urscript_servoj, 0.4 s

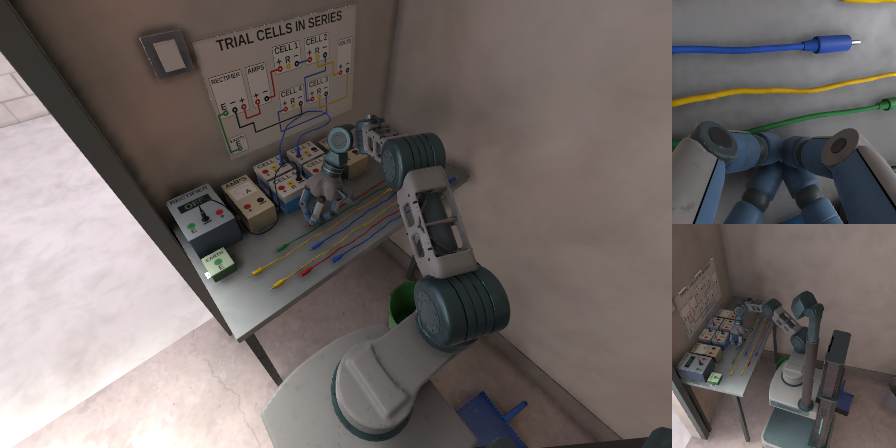R joints 89 -70 57 63 -53 60 -21, 529 -150 24, -3 43 -90, 65 69 31, 4, tips 0 -13 157, 9 0 158, 0 10 157, -13 0 157. Torso joints 528. Base. Head -34 50. Camera 3 120 695, 53 -36 -77, -56 -83 0
servoj([1.5495, -1.2223, 0.9861, 1.0974, -0.9337, 1.0490, -0.3669])
rq_move(249)
set_thumb([0.000, -0.013, 0.157])
set_index([0.009, 0.000, 0.158])
set_middle([0.000, 0.010, 0.157])
set_ring([-0.013, 0.000, 0.157])
set_torso([0.528])
set_base([0.000, 0.000, 0.0000])
set_head([-0.5921, 0.8726])

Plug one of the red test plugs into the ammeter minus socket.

servoj([1.5327, -1.2010, 0.9661, 1.1084, -0.9560, 1.0575, -0.3483])
rq_move(255)
set_thumb([0.000, -0.006, 0.153])
set_index([-0.003, 0.000, 0.151])
set_middle([0.000, -0.002, 0.150])
set_ring([-0.001, 0.000, 0.151])
set_base([0.000, 0.000, -0.0004])
